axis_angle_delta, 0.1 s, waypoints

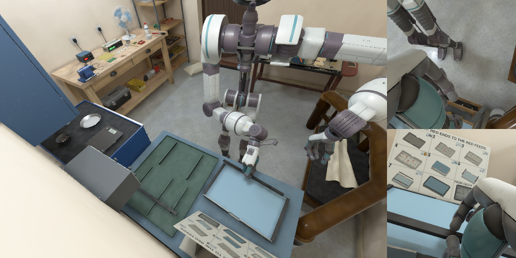R 542 177 69, 45 16 -88, 85 -37 37, 1, tips 25 42 133, 28 72 135, 9 55 79. L 413 464 209, 39 24 -89, 69 56 46, 25, tips 21 -35 153, 30 -81 155, 6 -81 155. Base. Camera 1038 142 992, -59 -33 -74, -38 92 -10

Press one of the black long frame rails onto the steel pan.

right position: -0.9 1.7 -1.2; rotation: -0.35 -0.90 0.25 0.6; gripper: 0.0; thumb: 0.2 1.0 -0.5; index: 0.1 -0.9 -0.4; middle: 0.0 -0.1 0.0
left position: 0.0 -0.1 0.0; rotation: -0.01 0.12 -0.99 0.5; gripper: 2.4; thumb: 0.0 0.0 0.0; middle: 0.0 0.0 0.0
base: 0.0 0.0 0.0
